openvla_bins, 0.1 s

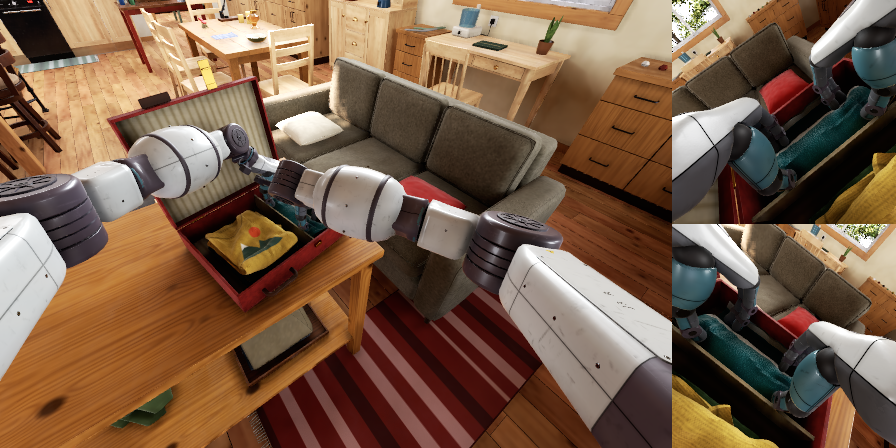R -76 -7 878, -9 71 70, 54 -55 63, 36, tips 21 30 153, 30 86 154, 6 86 155. L -184 -83 951, -1 76 65, -82 37 -44, 43, tips 21 -26 153, 30 -90 155, 6 -89 155. Base. Head 0 45. Camera 1449, 0 -71 -71

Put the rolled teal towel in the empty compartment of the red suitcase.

128 127 127 128 128 128 80 128 128 128 128 129 128 128 129 128 128 127 127 128 128 128 135 128 130 128 128 127 128 128 127 128 128 128 128 128 128
